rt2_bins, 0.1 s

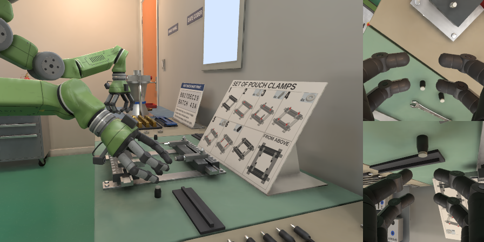R 454 -205 70, 72 -34 -61, 43 90 0, 26, tips 19 -21 147, 18 21 146, -18 21 146, -18 -21 146. L 428 402 109, 0 0 -100, 79 61 0, 32, tips 18 24 131, 18 -24 130, -18 -24 130, -18 24 130. Base. Camera 323 -712 273, 33 93 -18, 94 -34 1

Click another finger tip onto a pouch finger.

0 128 128 128 128 128 128 202 128 128 128 128 128 128 128 128 128 128 128 128 128 128 128 128 128 128 190 128 128 128 128 128 128 128 128 128 128 128 128 128 128 128
